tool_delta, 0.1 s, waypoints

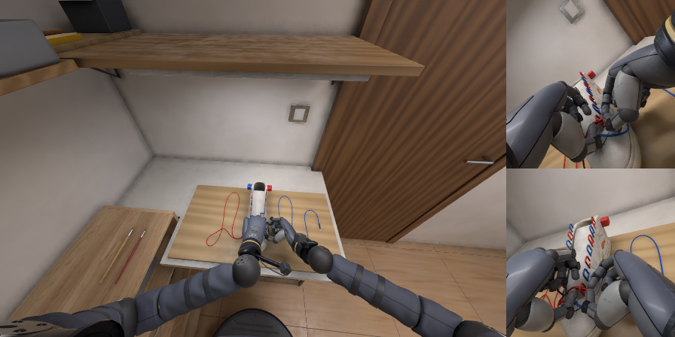R 43 624 297, -85 50 14, 17 2 98, 0, tips 18 36 106, 19 52 108, 6 45 63, -10 42 56, -22 42 51. L 24 611 300, 3 89 46, -19 46 -87, 7, tips 18 -31 107, 18 -62 108, 7 -43 74, -10 -40 66, -21 -39 60. Base. Camera 1560, 0 70 71, 100 0 0

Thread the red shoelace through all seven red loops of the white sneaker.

R492501491t501506497i501494496m500500500r501499500l500500500 L497496488500500500501t500501500i499499500m500500499r500500499l500500500 B500500499
